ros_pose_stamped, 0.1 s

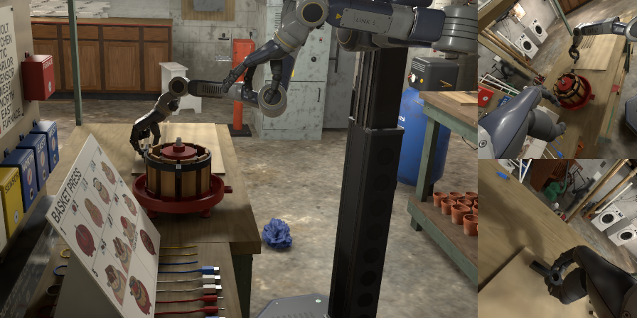R 586 -218 54, 0 0 -100, 99 -11 0, 23, tips 15 27 124, 24 65 126, 6 64 125, -9 40 59, -21 40 53. L 370 304 350, -1 0 -100, -70 72 1, 66, tips 15 -31 124, 21 -81 125, 4 -145 110, -15 -129 111, -32 -113 97. Base. Camera 752 1437 621, -26 -90 -34, -96 27 4
right_pose: {position: {x: 0.5860, y: -0.2179, z: 0.0537}, orientation: {x: -0.744, y: -0.668, z: 0.000, w: 0.002}}
right_gripper: {position: 0.0229}
right_thumb: {thumb_x: 0.0148, thumb_y: 0.0267, thumb_z: 0.1243}
right_index: {index_x: 0.0244, index_y: 0.0647, index_z: 0.1260}
right_middle: {middle_x: 0.0057, middle_y: 0.0644, middle_z: 0.1249}
right_ring: {ring_x: -0.0095, ring_y: 0.0397, ring_z: 0.0588}
right_little: {little_x: -0.0211, little_y: 0.0397, little_z: 0.0532}
left_pose: {position: {x: 0.3698, y: 0.3037, z: 0.3495}, orientation: {x: 0.376, y: -0.927, z: -0.002, w: 0.004}}
left_gripper: {position: 0.0664}
left_thumb: {thumb_x: 0.0146, thumb_y: -0.0314, thumb_z: 0.1243}
left_index: {index_x: 0.0211, index_y: -0.0805, index_z: 0.1250}
left_middle: {middle_x: 0.0042, middle_y: -0.1450, middle_z: 0.1096}
left_ring: {ring_x: -0.0151, ring_y: -0.1286, ring_z: 0.1114}
left_little: {little_x: -0.0318, little_y: -0.1126, little_z: 0.0965}
base: {forward: 0.0000, left: 0.0000, turn_left: 0.000}

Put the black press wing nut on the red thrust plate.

right_pose: {position: {x: 0.5823, y: -0.1890, z: 0.0843}, orientation: {x: -0.693, y: -0.721, z: 0.001, w: 0.002}}
right_gripper: {position: 0.0082}
right_thumb: {thumb_x: 0.0177, thumb_y: 0.0497, thumb_z: 0.1172}
right_index: {index_x: 0.0214, index_y: 0.0508, index_z: 0.1210}
right_middle: {middle_x: 0.0053, middle_y: 0.0550, middle_z: 0.1213}
right_ring: {ring_x: -0.0095, ring_y: 0.0407, ring_z: 0.0577}
right_little: {little_x: -0.0208, little_y: 0.0400, little_z: 0.0526}
left_pose: {position: {x: 0.3693, y: 0.3040, z: 0.3496}, orientation: {x: 0.376, y: -0.927, z: -0.002, w: 0.004}}
left_gripper: {position: 0.0660}
left_thumb: {thumb_x: 0.0142, thumb_y: -0.0316, thumb_z: 0.1246}
left_index: {index_x: 0.0211, index_y: -0.0801, index_z: 0.1255}
left_middle: {middle_x: 0.0043, middle_y: -0.1451, middle_z: 0.1095}
left_little: {little_x: -0.0317, little_y: -0.1127, little_z: 0.0966}
